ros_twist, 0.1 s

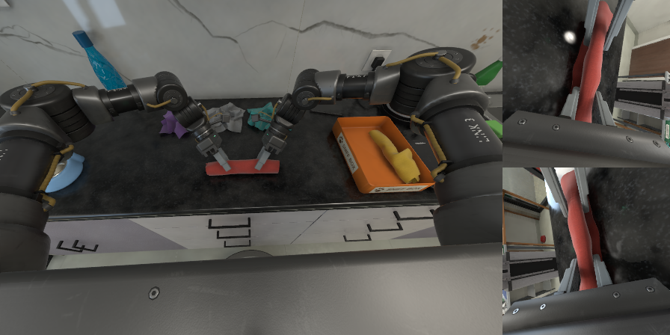R 459 -47 38, -46 50 -74, 85 0 -53, 26. L 460 61 38, -46 -50 -73, -85 1 53, 26. Base. Head -3 56. Camera 121 -4 521, 56 -3 -83, -5 -100 0

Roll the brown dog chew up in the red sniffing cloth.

right_twist: {linear: {x: 0.008, y: 0.000, z: 0.002}, angular: {x: 0.01, y: 0.67, z: 0.00}}
right_gripper: {position: 0.022}
left_twist: {linear: {x: 0.005, y: 0.001, z: 0.001}, angular: {x: 0.00, y: 0.68, z: 0.00}}
left_gripper: {position: 0.023}
cmd_vel: {linear: {x: 0.000, y: 0.000}, angular: {z: 0.00}}
head: {pan: 0.00, tilt: 0.00}
